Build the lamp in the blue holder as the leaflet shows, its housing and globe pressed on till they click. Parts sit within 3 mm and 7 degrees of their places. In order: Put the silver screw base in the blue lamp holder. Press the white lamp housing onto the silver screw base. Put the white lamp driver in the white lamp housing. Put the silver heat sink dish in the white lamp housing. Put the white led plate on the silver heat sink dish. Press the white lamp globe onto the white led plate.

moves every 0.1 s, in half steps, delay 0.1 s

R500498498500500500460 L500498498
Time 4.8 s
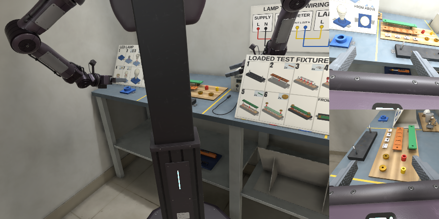C524 R575597563414531540541497591110e616508486 L426591566563531571576490436110e376513462

R515486491500498498460 L503504484
R541464482498496496460 L508512459500500502500
R561452482495486494500 L511516443498498504500
R571452486495474492500 L513516439498498504500
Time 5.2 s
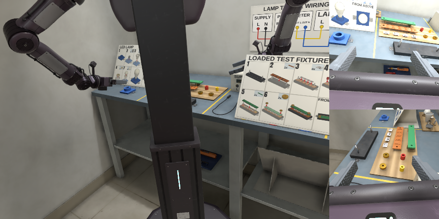C524 R581592561413533537539497592104e618504484 L427593561563532571577491436110e376512460

R570452494495470490460 L513516445498500504500
R562452500495470488460 L511516449
R556448503495470488469 L509516449498498502500
R559434507497474486500 L511518443498498504500
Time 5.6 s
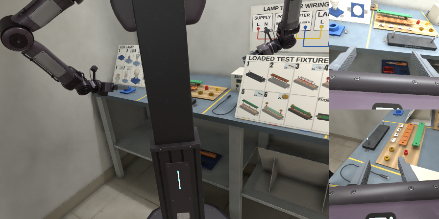C524 R596582559410541517518499598047e620494493 L429597548561535571577492437110e375509455

R563420512497486486500 L511518439
R556416525497506488500 L512518437500500502500
R541422536497522490500 L512518437498498504500
R526438542495532494500 L513518439498498504500
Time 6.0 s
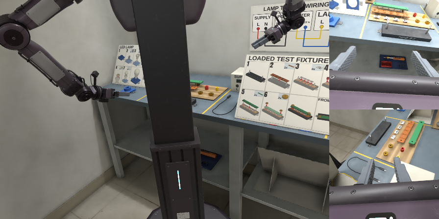C524 R609565564414549513515500599037e620481499 L432601535560537571578494438110e375507451

R514454545498536498500 L513518439498500504500
R506466546500536498500 L513518441498500504500
R502472546500538498500 L513520441
R500476546500538500500 L511520439498498502500
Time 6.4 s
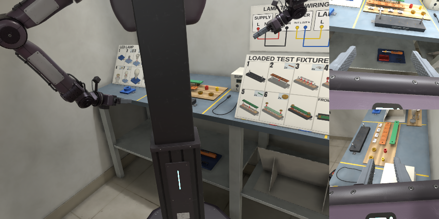C524 R612556574422552535541501591037e624477490 L435605522558540571579496438110e376506446

R498480544500538500500 L510520437498498504500e513502471
R494482545500538498500 L511520439498498504500
R492484545500538498500 L511518441498498504500
R488486545500538498500 L511518439498500504500e507502491
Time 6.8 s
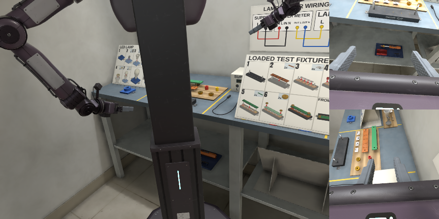C524 R612552585436553555566501575037e626477481 L438610508555543571580497440110e379507440

R486490545498538498500 L513520439498500504500e506506497
R480494546498538496500 L511520441e508510497
R476496544498536496500 L511518441498498502500e511510491
R472496541498532496500 L511516445498498504500
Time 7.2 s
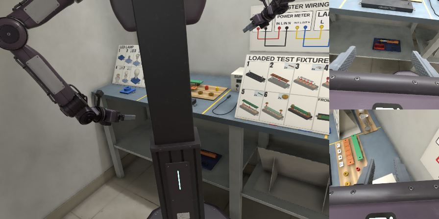C524 R608551596455555570585501553037e626476478 L441614495554545571580499440110e381508438

R473496533495526494500 L510514453
R482498518 L503508472
hold
hold
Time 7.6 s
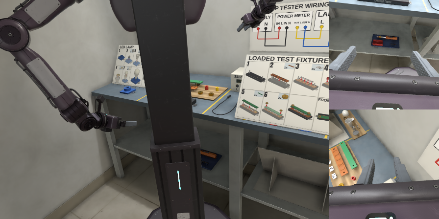C524 R604551602467558575592500540037e626476481 L442616487553547571580500441110e384509435

R500498496
hold
hold
R498496496
R495496494 L498500498
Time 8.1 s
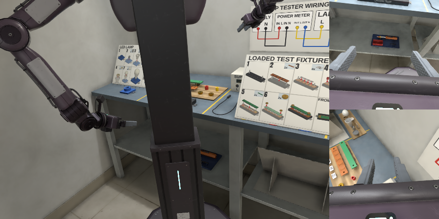C524 R604551602467558575592500540037e626476481 L442616487553547571580500441110e383509435

hold
L498500496
hold
hold
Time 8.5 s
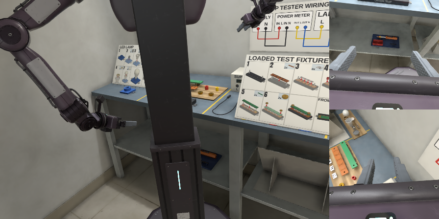C524 R604550601467558575592500540037e626476481 L442617487553547571580500441110e383509435

B501501500
B506505502
R498498498500502500500 L498500500 B513512504
R494498503 B520519506
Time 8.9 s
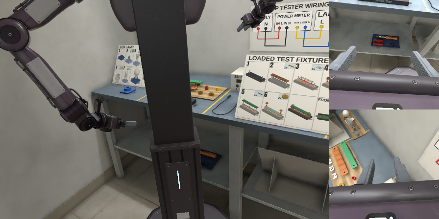C524 R603550602467557575591500540037e625476482 L442616488552547571581500441110e383509436

B527525508
L492502505498500500500 B533530511
B538535512
R498500502 B542539513
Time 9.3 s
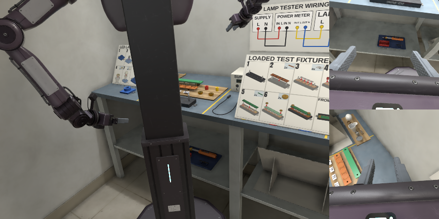C524 R588550616466557574591500542037e614476496 L430616498550547572582500443110e372509445

B545543514
L500500498 B548545515
B549545515
B548545515
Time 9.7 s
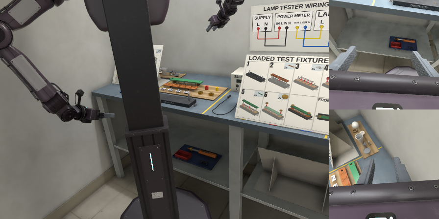C524 R563550640462557573589500546037e593476522 L409616515547547574584500446110e354509460

B546544515
B544541514
B541538513
B537534512
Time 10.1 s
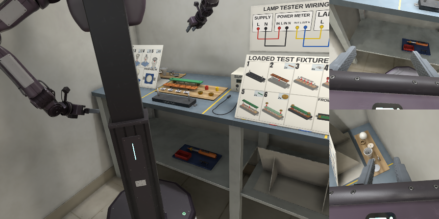C524 R534550665459558571587500550037e570476547 L387617533544547576587500450110e335509474

B531529510
B525523508
B518517506
B511510503
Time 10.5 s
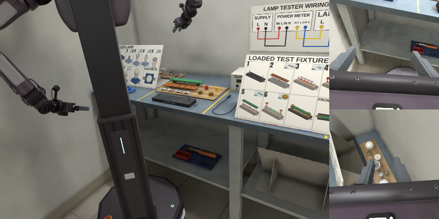C524 R514550680457558569585500553037e554476563 L371617544542547578588499453110e321509483

hold
hold
hold
hold
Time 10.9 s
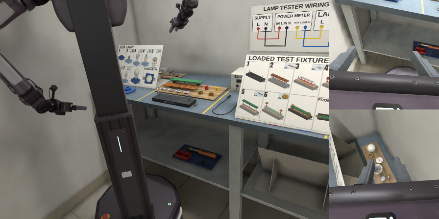C524 R510550683457558569585500553037e551476566 L368617545541547578589500454110e318509485

hold
hold
hold
hold
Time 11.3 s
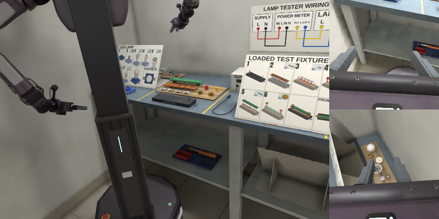C524 R511551683456558569585500553037e551476567 L368617545541547578589500454110e318509485

hold
hold
hold
R498504500e500506502 L498506500e500506500
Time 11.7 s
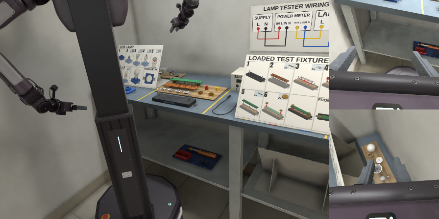C524 R511550683457558569585500553037e551476566 L368616545541547578589500454110e318509485

R496514498e500516502 L498516500e500516500
R498524498e500526500 L498524500e498526500
R500532498e500536500 L500532498e498534502
R500540498e500540502 L500542496e502542502
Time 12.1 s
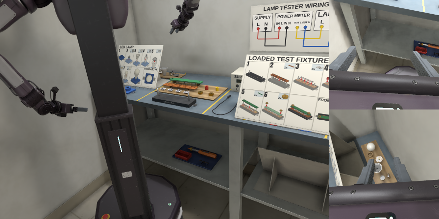C524 R511554683457558569585500553037e551479567 L368620546541547578589500454110e318512485

R498548496e498540504 L498550498e508548501
R498542498e498538504 L498546498e506544500
R498536498e500536500 L498536500e500536500
R498532498e500536500 L500534498e498536500
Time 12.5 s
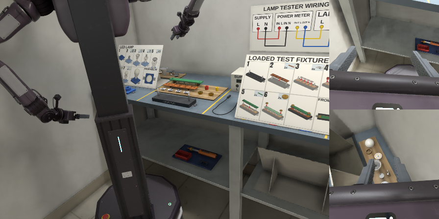C524 R511564683457558569585500553037e551488567 L368630545541547578589500454110e319522485

R498536496e500538500 L498538498e498538500
R498538496e500542500 L498540498e500540500
R498536498e500540500 L500538498e500538500
R500534498e500538500 L500536498e498538500
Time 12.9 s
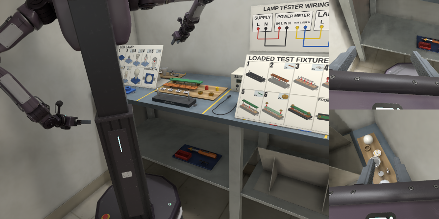C524 R510573683456558569585500553037e551497567 L368639545541547578589500454110e319531485

R500538498e500540502 L498542500e500542500
R498540498e500542500 L498542500e500542500
R498540498e500542502 L500540498e500540500
R498540498e500540502 L498540498e500540502
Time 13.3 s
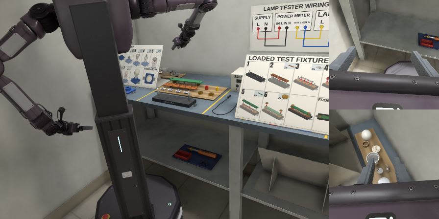C524 R511582683457558569585500553037e551506567 L368648546541547578589500454110e319540485

R500536498e500538500 L498538498e500538502
R500532498e500536500 L500534498e498536500
R498536498e500538500 L500538498e500538500
R498536498e500540500 L498540498e500538500
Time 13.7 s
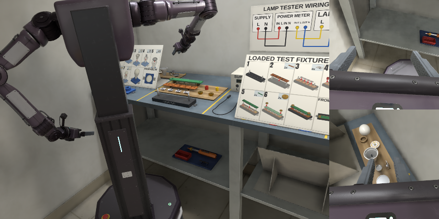C524 R511590683457558569585500553037e551515567 L368656545541547578589500454110e319548485

R500538496e500538500 L498538498e500538500
R498532498e500538500 L500536500e498538500
R498536498e500540500 L500538500e498540500
R500536498e500542500 L498538498e498538500
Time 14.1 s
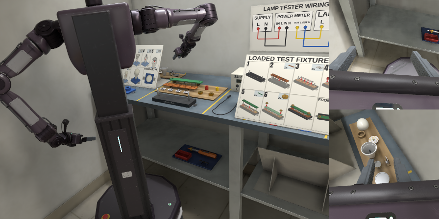C524 R511599683456558569585500553037e551523567 L368665545541547578589500454110e319557485

R500532498e500540498 L498532498e496534500
R498522498e500532496 L500522498e494526502
R498510498e500518498 L500514498e496516502
hold
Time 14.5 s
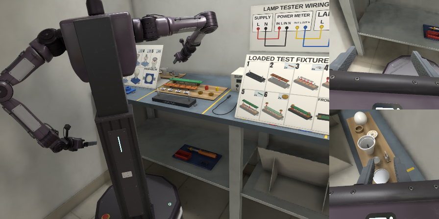C524 R511606683456558569585500553037e551532567 L368672545541547578589500454110e318564485

hold
hold
hold
R486502499500510500500
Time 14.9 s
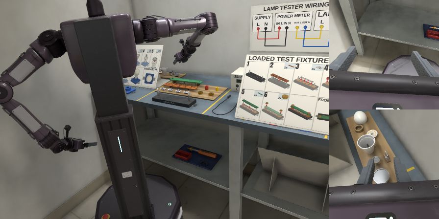C524 R511606683457558569585500553037e551532567 L368673545541547578589500454110e318565485

R472504500500522500500
R462506500500528500500
R460508501500532500500
R461518508500530498500
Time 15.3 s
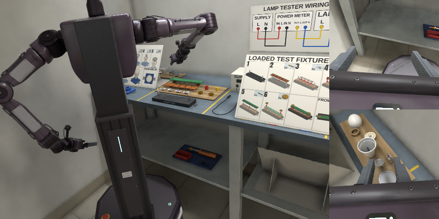C524 R505608683469558575593501538037e551533567 L368673545541547578589500454110e318565485

R465532512500524498500
R477546517500514500500
R489554521
R493548520
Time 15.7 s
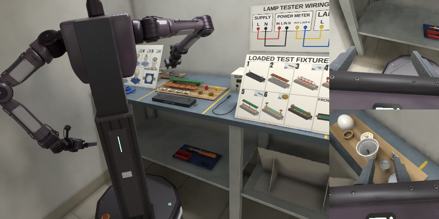C524 R498616687481558579597500524037e547536575 L368673545541547578589500454110e318565485

R495536514500500500500
R497526512
R497524508
R498512504
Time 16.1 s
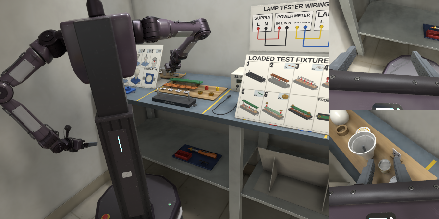C524 R498625691481558579597500524037e544540582 L368673545541547578589500454110e318565485

R498502500
hold
R500498498500500500475
hold
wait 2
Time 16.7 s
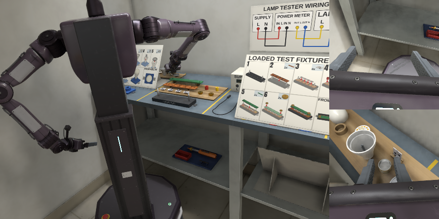C524 R497626691481558579597500524035e543541583 L368673545541547578589500454110e318565485

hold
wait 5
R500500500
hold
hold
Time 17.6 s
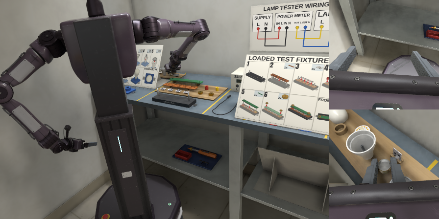C524 R497626691481558579597500524024e543541583 L368673545541547578589500454110e318565485

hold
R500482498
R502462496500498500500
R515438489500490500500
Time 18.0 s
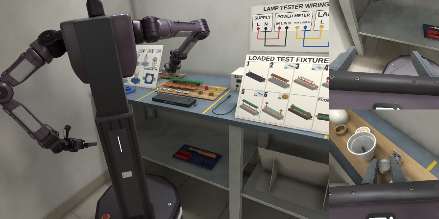C524 R497623691480558579597500524024e543540582 L368673545541547578589500454110e318565485

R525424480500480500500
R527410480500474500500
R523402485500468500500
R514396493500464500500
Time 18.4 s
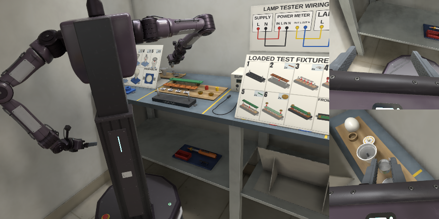C524 R503606688469558575592500539025e549534573 L368673545541547578589500454110e318565485

R506394496500464500500
R494392496500464500500
R484392493500462500500
R473394488500462500500
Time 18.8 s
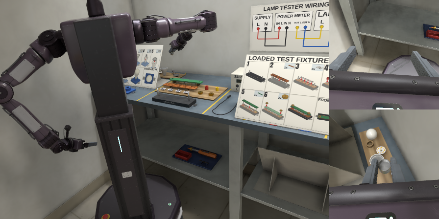C524 R503583687449558564578500562024e551530568 L368673545541547578589500454110e318565485

R461398483500462500500e490474525
R448404473500464500500e488476527
R436412462500466500500e488482523
R423436449498468500500e491484517
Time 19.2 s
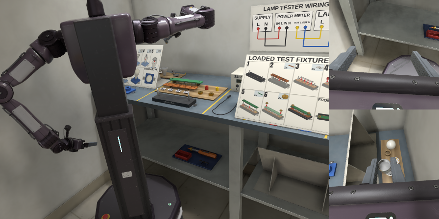C524 R494562682434558548558500581024e549526572 L368673545541547578589500454110e318565485

R415454443500470500500
R412476436500474500500
R412496434500478500500
R414516432500482500500
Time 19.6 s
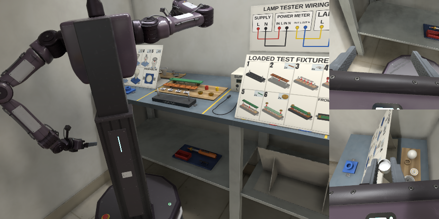C524 R475554670425558532540500592024e548524574 L368673545541547578589500454110e318565485

R418528435500486502500
R422540439500490502500
R425548443500494500500
R429556445500496500500
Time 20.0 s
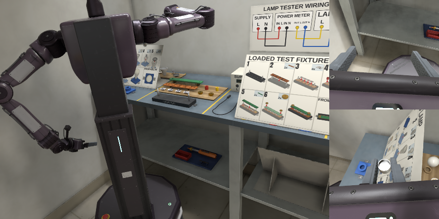C524 R457561656423558525531500595024e549526572 L368673545541547578589500454110e318565485

R431562448
R435568452
R439572456500502500500e493506518
R440578460500504500500
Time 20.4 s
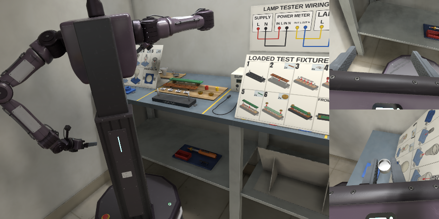C524 R442576645422558524530500595024e549529573 L368673545541547578589500454110e318565485

R444580464
R448584465500502500500
R452586469
R453592475
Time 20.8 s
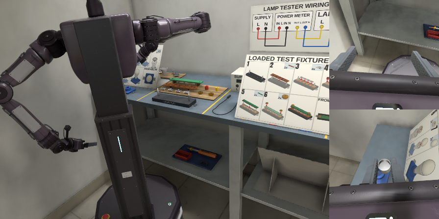C524 R429595638423558525532501595024e545532580 L368673545541547578589500454110e318565485

R459592481
R469584488500498500500e465532540
R478568495502496500500e470524532
R490538497
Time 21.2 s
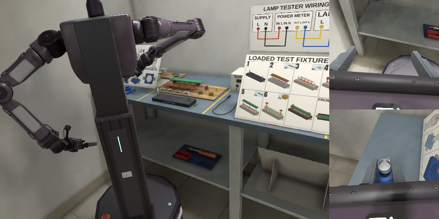C524 R421614635423558524531501595024e538540590 L368673545541547578589500454110e318565485

hold
R502500498500500500500
hold
hold
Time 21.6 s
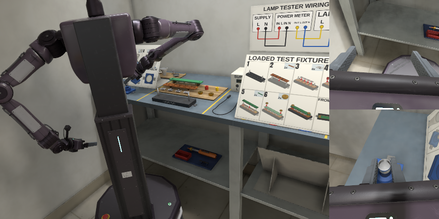C524 R420617634422558524530500595024e536542592 L368673545541547578589500454110e318565485

R502502498
R502508496
R502510496
R500510496
R500510498
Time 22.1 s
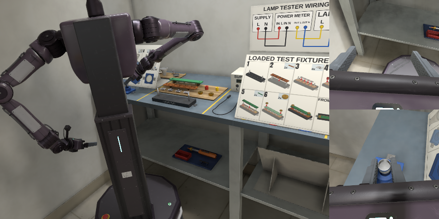C524 R420619634422558524530500595024e536542592 L368673545541547578589500454110e318565485

R500510498
R500508498
R500510498
R500510498
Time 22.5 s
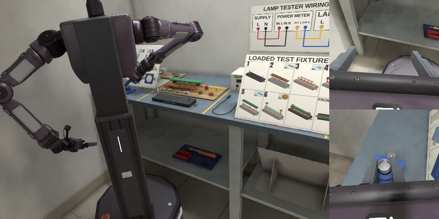C524 R420621634422558524530500595024e535543592 L368673545541547578589500454110e318565485

R500510498
R500512498
R500508498
hold
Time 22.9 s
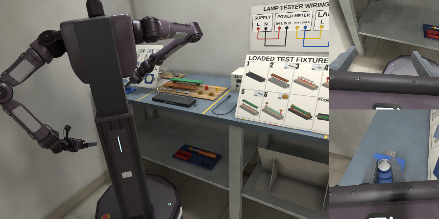C524 R420624634422558524530500595024e534545593 L368673545541547578589500454110e318565485

hold
R500500498500500500512
hold
hold
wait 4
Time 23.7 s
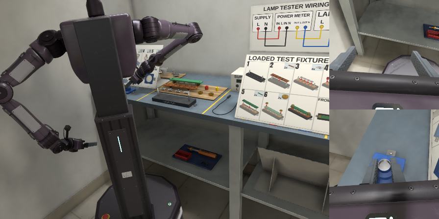C524 R420624634422558524530500595024e534545593 L368673545541547578589500454110e318565485

hold
hold
hold
R502480502
R506462498
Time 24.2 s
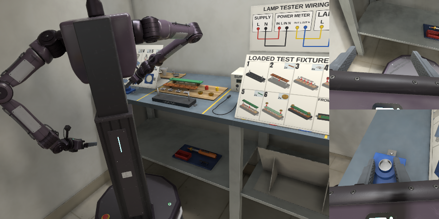C524 R420624634422558524530500595036e534545593 L368673545541547578589500454110e318565485

R531460478498498498500
R563468460498494494540
R585472453497486488540
R595476456495480482540
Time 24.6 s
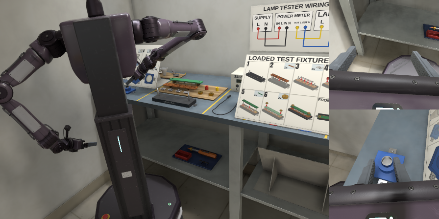C524 R427617630423560522528500596036e541540585 L368673545541547578589500454110e318565485

R592480464495476478540
R588484470496472476500
R586486475498470474500
R585486479498470474500
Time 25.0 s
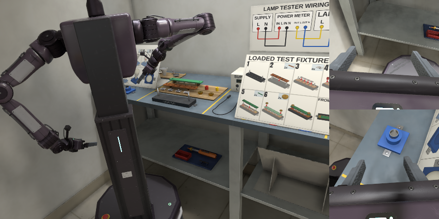C524 R448612621431572508511500599080e549533572 L368673545541547578589500454110e318565485

R589488486500472474500
R595490492502472474500
R602488504502474476500
R607488519501480480500
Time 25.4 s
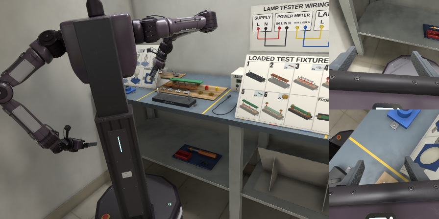C524 R467610618446584495490500599080e551530567 L368673545541547578589500454110e318565485

R600490536501488486500
R591490556500498494500
R573492577500508502500
R552494590499518510500e488492537
